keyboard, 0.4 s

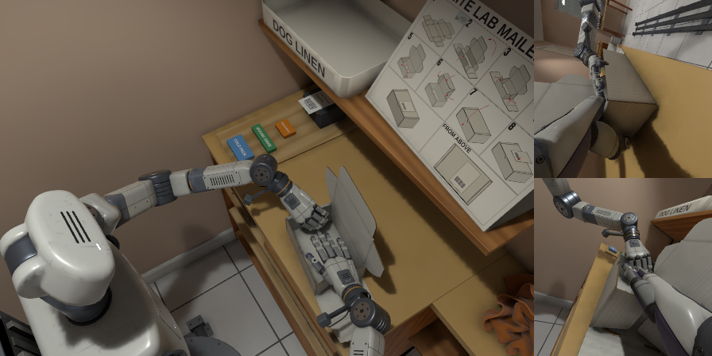R 70 1087 450, -27 88 39, -21 -45 87, 30, tips 57 104 74, 27 143 97, 4 153 102, -17 142 101, -40 123 85. L 56 1072 611, 56 81 14, -37 9 93, 16, tips 12 -31 123, 21 -61 124, 4 -63 124, -12 -65 122, -28 -68 109. Base. Camera 1894, -6 81 58, 100 8 0

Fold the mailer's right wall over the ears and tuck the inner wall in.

R> d14 r48 s49 thumb 1 0 0 L> d2 f2 s5 e1 j10 z22 thumb 2 8 1 index 0 -8 1 middle 0 -7 1 ring 0 -6 0 little 0 -6 0
